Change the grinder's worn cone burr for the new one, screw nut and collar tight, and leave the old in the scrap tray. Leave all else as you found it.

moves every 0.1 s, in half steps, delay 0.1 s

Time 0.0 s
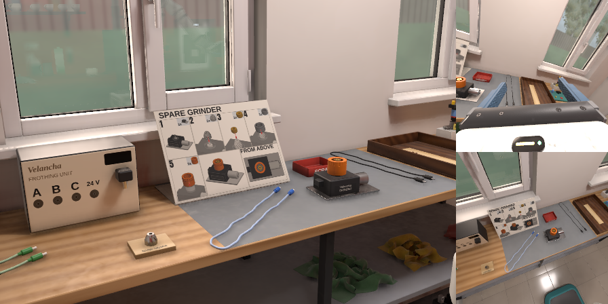C516 R692538557475507597587458525110e667465452

hold
B504500500
B513500500
B525500500
B536500500
B543500500
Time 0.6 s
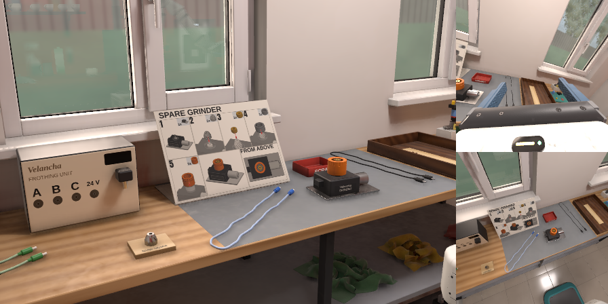C516 R688538565475507597587458525110e663465460

B545500500
B542500500
B535500500
B523500500
hold
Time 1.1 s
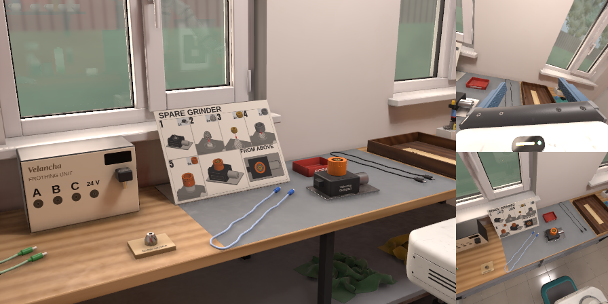C516 R679538582475507597587458525110e655465476

hold
hold
hold
hold
hold
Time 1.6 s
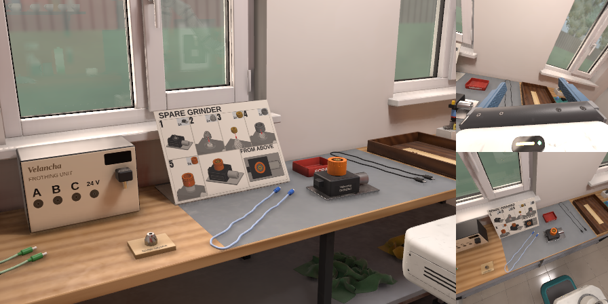C516 R679538582475507597587458525110e654465476

R492504501497498498473
R479512504492496497500
R461524507485490493500
R444534509477486490500
R428544514473482486500
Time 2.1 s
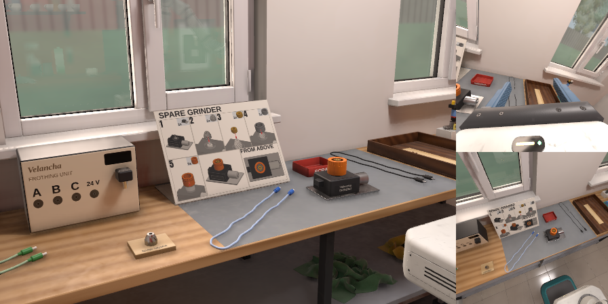C516 R672542583470517594583457534083e653465476

R418548514470480484500
R412552515466478481500
R413552513466476481500
R413552513468476480500
R416552513469476478500
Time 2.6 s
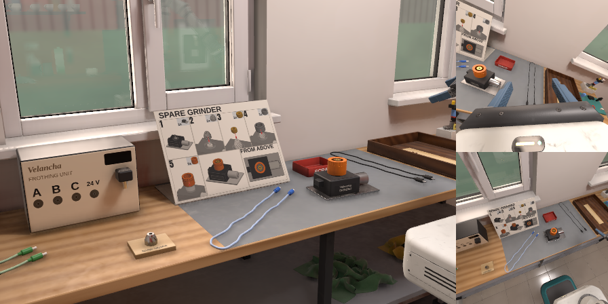C516 R653554586460543580570458558083e650465476

R416550513470476476500
R417550511470476476500
R419550512470478476500
R417550511471478475500
R417550511473478473500
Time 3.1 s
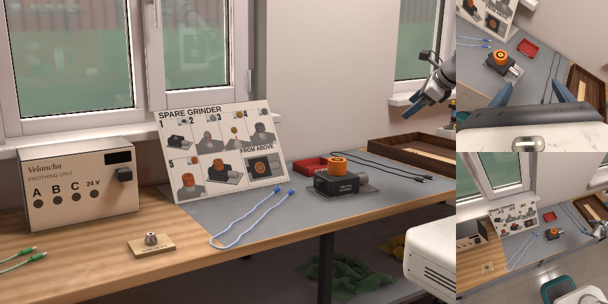C516 R630568590458573555545464582083e646467486

R420550511473476473500
R422550512473478473500
R421548509474478475500
R421548509475478473500
R423546510477478471500
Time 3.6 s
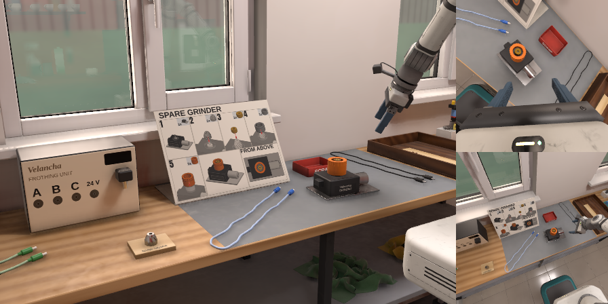C516 R610580593469591529521477595083e638472502

R423548513475478470500
R424546512478480470500
R427546511480482471500
R430546511481482472500
R441546510483484476500
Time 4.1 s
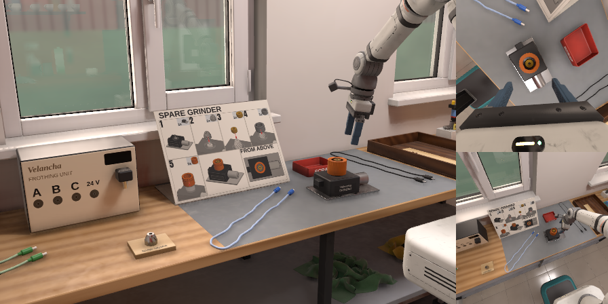C516 R593591596489599509502491600083e626480515

R457546506488488483500
R476536504493494489500
R489526501
R497514500
hold
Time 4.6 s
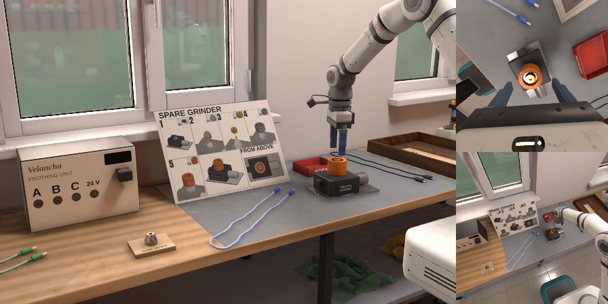C516 R585600597500600500494500600083e616491525

hold
hold
hold
R500502500
R500508500
R500516497
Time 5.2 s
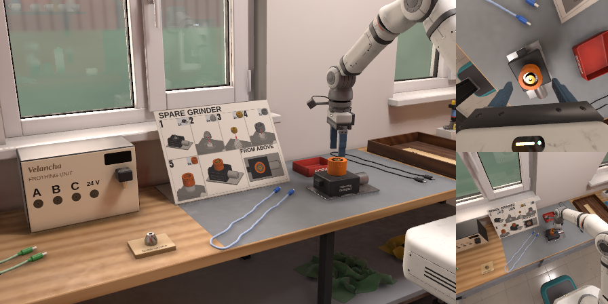C516 R585601597500600501495499600083e616491526

R501524496
R501530496
R501536496
R501534496
R500528497
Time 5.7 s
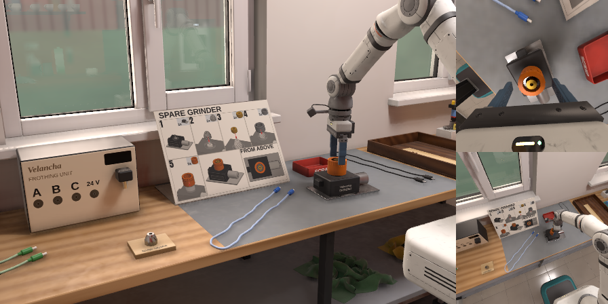C516 R586608596500600500494500600083e615493527

R501518498
R501512498
R501506498
hold
R500500500
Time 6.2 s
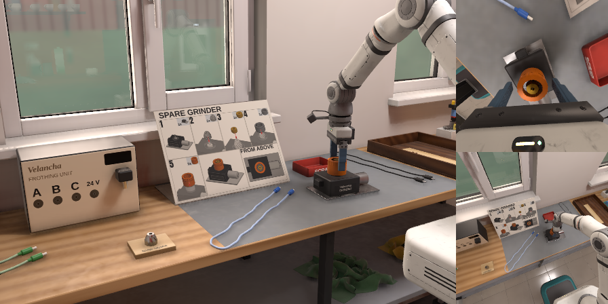C516 R586611596500600501494499600083e614495529

R500500500500500500464
hold
hold
R500498500
hold
hold
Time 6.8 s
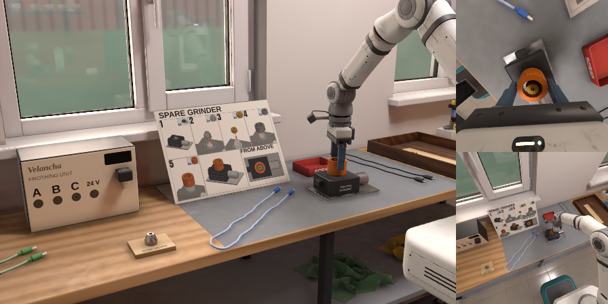C516 R586612596500600501494499600059e614495529

hold
hold
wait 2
R500498497497472500500
R500498497498444499500
R500498497500412500500
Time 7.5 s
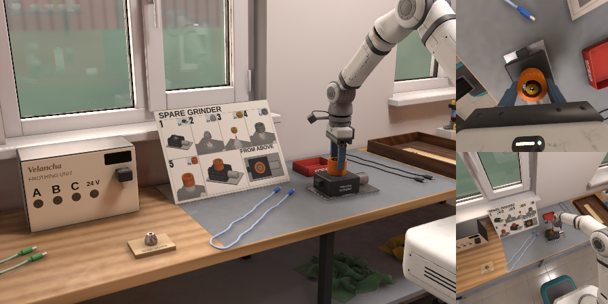C516 R586612596500600501478499597057e614495529

R500498497500394500500
R500498497500384500500
R500498497500384500500
R500498497500384500500
R500498497500382500500
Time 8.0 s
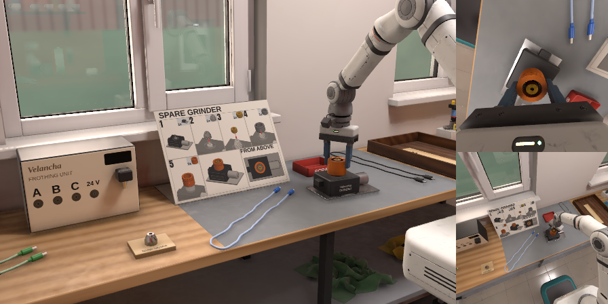C516 R586612596500600500408500539057e614495529

R500498497500382500500
R501498498500382500500
R501498498500384500500
R501498498500384500500
R501498498500384500500
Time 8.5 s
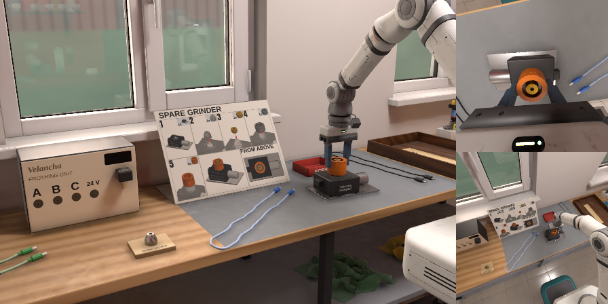C516 R585611596500600500418500443057e614495529

R501498498500382500500
R501498498500382500500
R501498498500382500500
R501498498500384500500
R501498498500384500500
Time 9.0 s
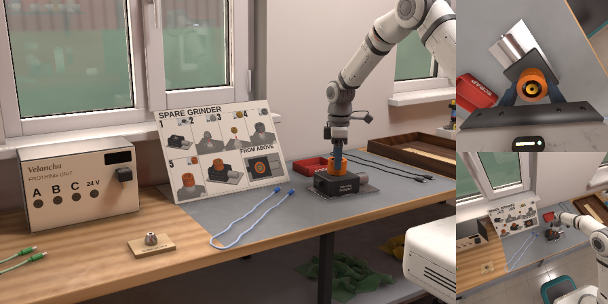C516 R585611596500600500494500400057e614495529

R501498498500384500500
R501498498500382500500
R501498498499382502500
R501498498499382502500
R501498498499384502500
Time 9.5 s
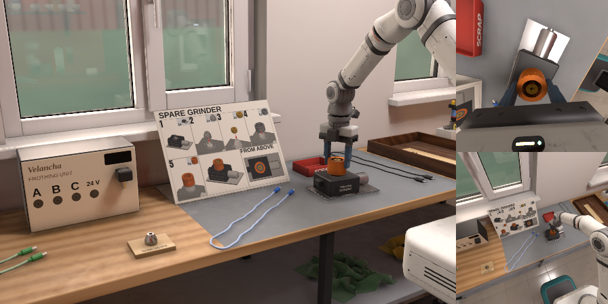C516 R585611596500600500581500442057e614495529

R501498498500388500500
R501498498500406500500
R501498498499430502500
R501498498499462502500
hold
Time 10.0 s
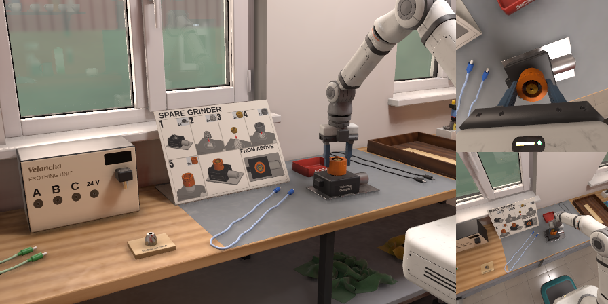C516 R586611596500600500598500517057e614495529

hold
hold
R501498498499500502515
R501498498499500502514
hold
hold
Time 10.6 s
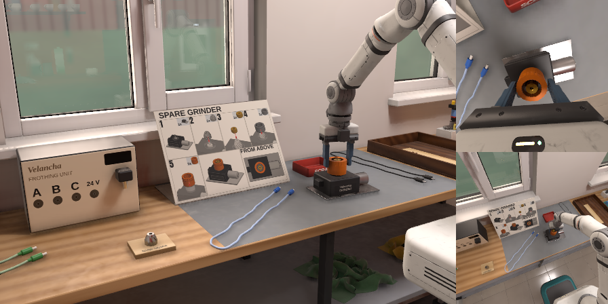C516 R586611596500600500598500520071e614495529

hold
hold
R500500500500516500500
R500500500500542500500
R500500500500572500500
R500500500501596498500
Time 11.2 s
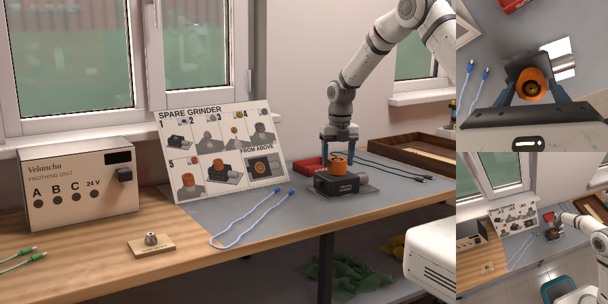C516 R586611596500600500600500502071e614495529

R500500500501612498500
R498500499500618500500
R500500500500618500500
R500500500500618500500
R500500500500618500500
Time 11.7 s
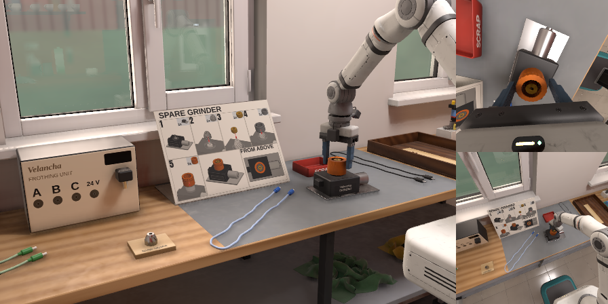C516 R586611596500600500558500419071e614495529

R500498500500620500500
R500498500498620499500
R500500500497618500500
R500502500500618500500
R500500500500618500500
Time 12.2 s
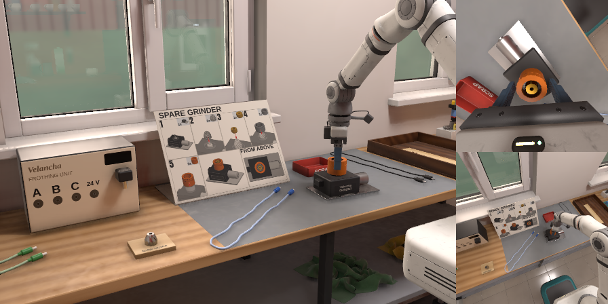C516 R585611596500600500460500408071e614495529

R498498499500618500500
R500498500500620500500
R503500500500620500500
R501500498500618500500
R500500500500618500500
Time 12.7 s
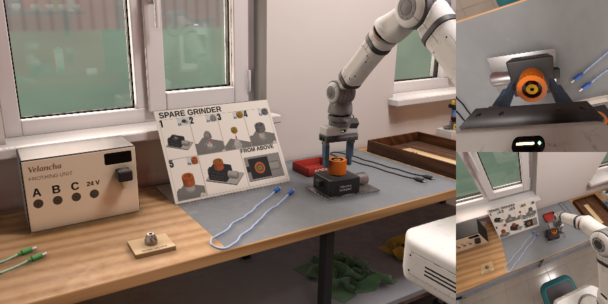C516 R586611596500600500401500487071e614495529

R500500500500618500500
R500500500500620500500
R500500500500620500500
R500500500500618500500
R500500500499618502500
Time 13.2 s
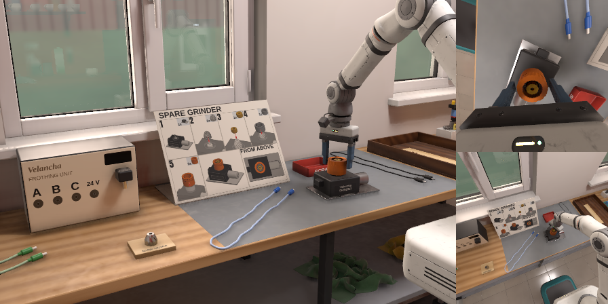C516 R586611596500600500430500572071e614495529

R500500500499618502500
R500500500500618500500
R498500499498618499500
R500498497500620500500
R500498500500608500500
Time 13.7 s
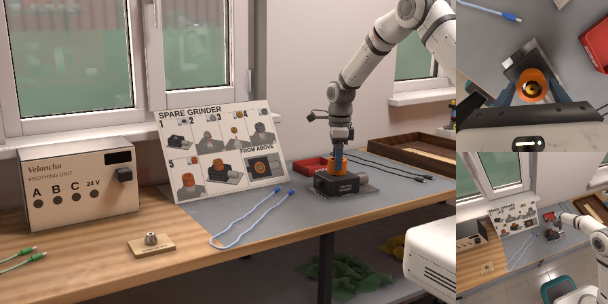C516 R585612596500600500524500597071e614495529

R502498501500584500500
R500500500500554500500
R500500500500526500500
hold
hold
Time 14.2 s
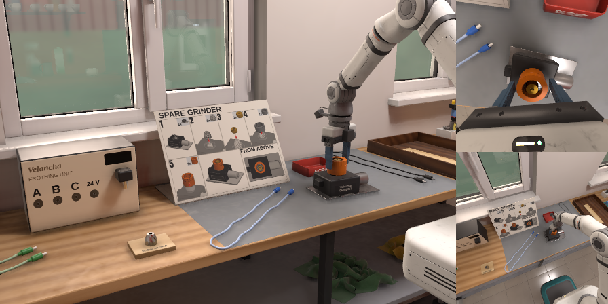C516 R585611596499600500577500563071e614495529

R500500500500498500476
R501500498
hold
hold
hold
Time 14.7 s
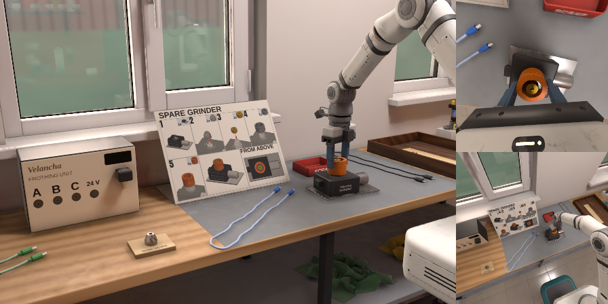C516 R586612596499600500577500564058e614495529

hold
R500500500500486500500
R500500500500460500500
R500500500500428500500
R498500499500402500500
